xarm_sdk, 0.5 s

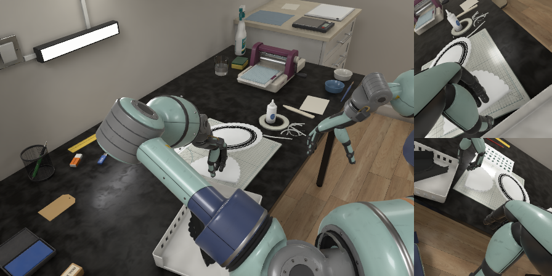R 450 -65 180, -22 -9 -97, 75 62 -23, 96, tips 15 -12 123, 21 106 124, 4 107 125, -13 107 122. L 566 232 76, -16 4 -99, -75 65 15, 24, tips 15 -28 124, 21 -66 125, 4 -67 126, -12 -66 121. Camera -210 395 773, 80 -14 -59, -18 -98 -1
right.set_servo_cartesian([450.2, -64.6, 180.3, -166.8, -3.6, 128.6])
right.set_gripper_position(850)
right.move_thumb(15.3, -12.0, 122.9)
right.move_index(21.0, 106.0, 124.1)
right.move_middle(3.9, 106.5, 125.3)
right.move_ring(-12.7, 106.8, 121.7)
left.set_servo_cartesian([566.2, 232.3, 75.9, 171.4, -4.3, -130.1])
left.set_gripper_position(208)
left.move_thumb(14.5, -28.1, 124.4)
left.move_index(21.3, -65.7, 125.1)
left.move_middle(3.9, -67.4, 126.3)
left.move_ring(-12.4, -66.2, 121.3)

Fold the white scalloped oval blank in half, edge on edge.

right.set_servo_cartesian([451.8, -64.2, 179.2, -166.7, -3.6, 128.6])
right.move_thumb(14.9, -12.2, 123.0)
right.move_index(21.0, 106.4, 123.8)
right.move_middle(3.8, 107.0, 125.5)
right.move_ring(-12.9, 107.1, 121.8)
left.set_servo_cartesian([584.7, 257.5, 73.2, 171.1, -4.7, -129.8])
left.set_gripper_position(202)
left.move_thumb(14.6, -28.1, 124.4)
left.move_index(21.4, -65.7, 124.9)
left.move_middle(3.9, -65.4, 125.9)
left.move_ring(-12.4, -66.3, 121.3)
